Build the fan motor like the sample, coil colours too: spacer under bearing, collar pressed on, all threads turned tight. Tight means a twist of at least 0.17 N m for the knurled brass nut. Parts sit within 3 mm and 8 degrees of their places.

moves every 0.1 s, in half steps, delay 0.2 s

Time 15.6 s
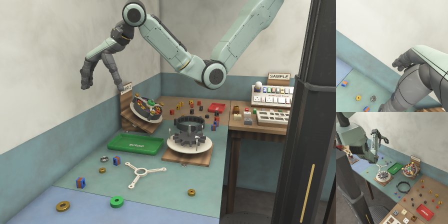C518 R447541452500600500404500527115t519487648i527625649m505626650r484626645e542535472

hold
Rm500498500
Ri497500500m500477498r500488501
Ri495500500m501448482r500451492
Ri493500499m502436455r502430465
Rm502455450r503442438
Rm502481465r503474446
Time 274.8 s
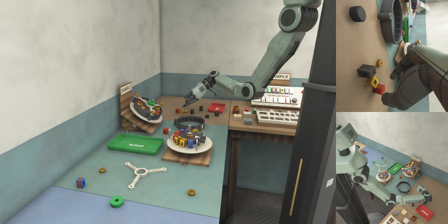C518 R533609626426564520473500404022t519528649i520585650m508553590r487549580e617570568

R500500500500492503500
hold
hold
hold
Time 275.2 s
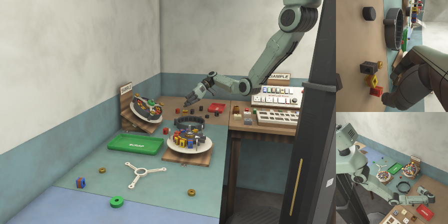C518 R533609626422561512484500401022t519528649i520585650m508553590r487549580e615568572

R500522500
R502542501
R502544501
R502538501
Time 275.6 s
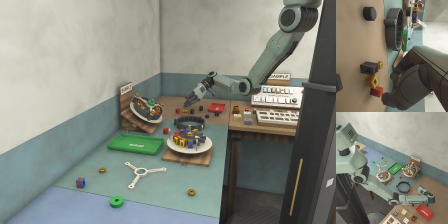C518 R533612625422562512484500401022t519528649i520585650m508553590r487549580e615568572

R500532500
R500526500
R500514500
hold
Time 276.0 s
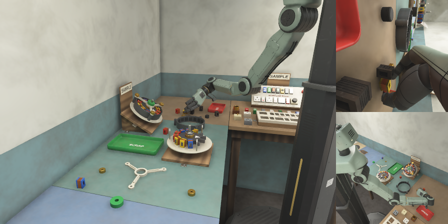C518 R533621626422561512484500401022t519528649i520585650m508553590r487549580e615567573

R500500500
hold
Rt500502500i500499500
Rt500505500i500496500
Rt500505500
Rt500505500i500496500
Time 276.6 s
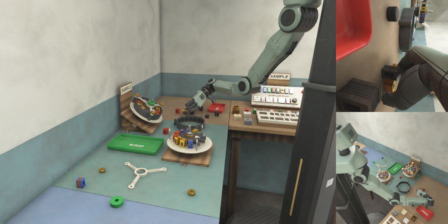C518 R533622626422562513484500401020t519530649i520584650m508553590r487549580e615567573

Rt500504500i500496500
Rt500504500i501496500
Rt500504500i501496500
Rt500504500i501496500
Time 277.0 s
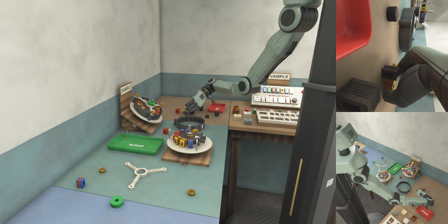C518 R533622626422562513484500401011t520535649i520579650m508552590r487549580e615567573

Rt500504500i500496500
Rt500504500i500496500
Rt500501500i500499500
Rt501506498i501494498m500500498r500500499
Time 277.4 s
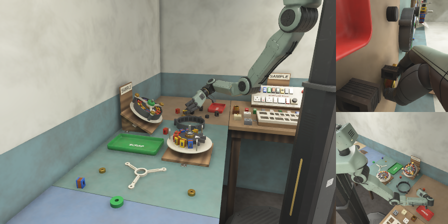C518 R533622626422562513484500401006t520539649i521576650m508552590r487549580e615567573

Rt501511496i502489496m500499496r500500496
Rt501514496i502486496
Rt501513496m500500496r500500496
Rm500500496r500500497
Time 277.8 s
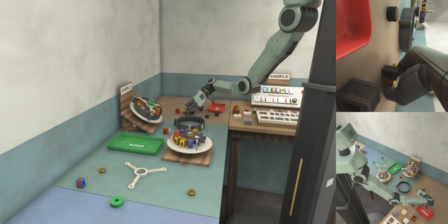C518 R533622626422562513484500401004t520540648i522574650m508552586r487549576e615567573

Rm500500496r500500497
R500496500m500500496r500500497
R500486500m500500496r500501497
R500466500
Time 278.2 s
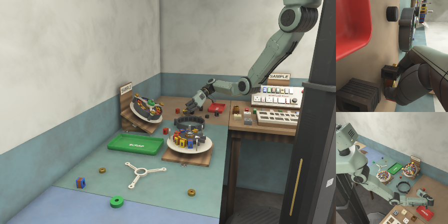C518 R533621626422562513484500401004t519540648i521574650m508552582r487549572e615567573

R500448500498502499500m500500497r500501497
R499446502497510490500
R499456504496520482500m500501498r500501498
R499474504495526481500
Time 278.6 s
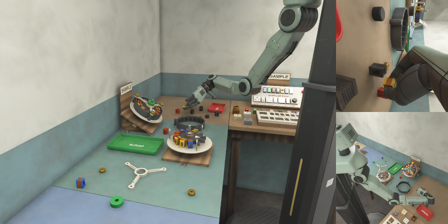C518 R533612626425564515481500402004t519540648i521574650m508552578r487550569e615568571

R498490506493530482500m500502498r500502499
R498498506492530481500
R498500506492528481500
R497500508492528481500
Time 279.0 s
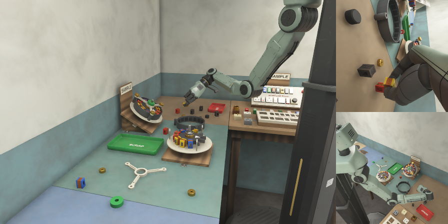C518 R533609628440576526460500408005t519540648i521574650m508554576r487552568e615571567

R497500508491528483500
R497500508488528483500
R497502508488528483500
R498500509488528483500
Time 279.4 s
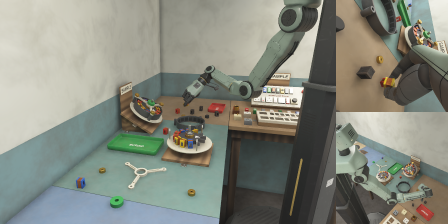C518 R534610630458585530441500419005t519540648i521574650m508554575r487552567e614571566

R498500509487528485500
R498500509485528486500
R498502509484528485500
R497502510483528487500
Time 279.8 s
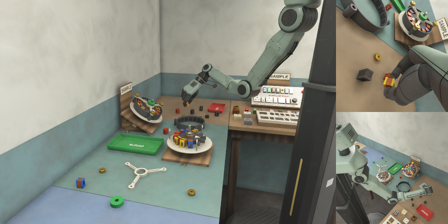C518 R534610632475593528425500434005t519540648i521574650m508554575r487552567e611570567

R499502512484528488500
R501502511483528489500
R500502510480528490500
R499502512482528491500
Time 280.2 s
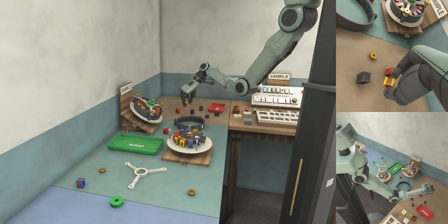C518 R534611633490598519412500452005t519540648i521574650m508554575r487552567e609567570

R500502513480528493500
R500502513480528493500
R500502513479528494500
R501504511481528495500
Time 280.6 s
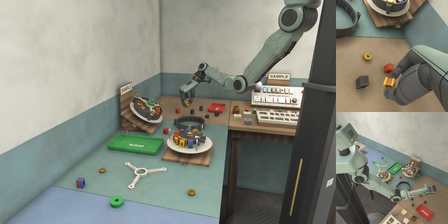C518 R534612636499600504404500472005t519540648i521574650m508554575r487552567e607564574

R503502512480528497500
R503504512480528497500
R503504512480528500500
R503502512479530501500
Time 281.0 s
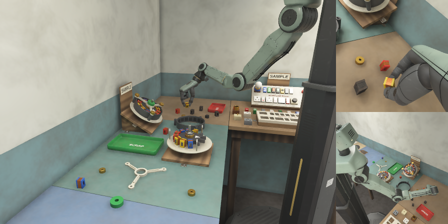C518 R535613638501599488400500493005t519540648i521574650m508554575r487552567e607561577

R503502512479530501500
R503504512480528503500
R504506511480528503500
R506506512479528504500t503512497
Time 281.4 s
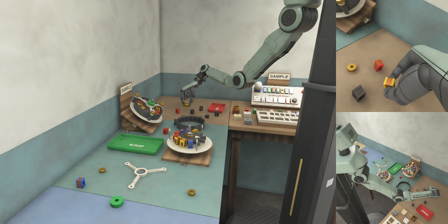C518 R535613640495596472401500516005t519540648i521574650m508554575r487552567e609560580

R506504512480528507500
R506504512481528508500
R506506509481528508500
R506506509481528508500
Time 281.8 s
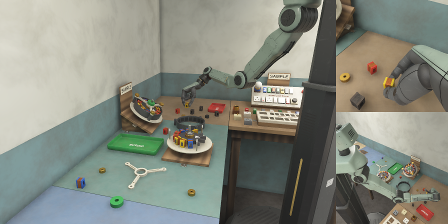C518 R536614642486591461406500534005t520540649i521574650m508554575r487552567e611560580

R506504509483528509500
R504504508486522509500
R504504505491514506500
R502500504496508502500
